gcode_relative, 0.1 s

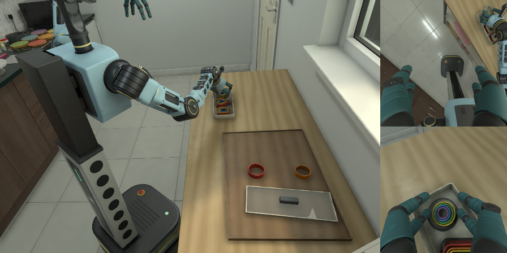R 686 -142 38, 64 10 -76, 16 -99 0, 51, tips 19 -34 131, 19 34 131, -19 34 131, -19 -34 131. L 437 169 477, 0 0 -100, 0 -100 0, 112, tips 19 66 131, 19 -66 131, -19 -66 131, -19 66 131. Base. Camera -335 -932 775, 54 59 -60, 68 -73 -10

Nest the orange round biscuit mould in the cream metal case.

T1 G91 G1 X-0.3 Y-0.6 Z9.0 A0.0 B0.0 C0.0 S51.7
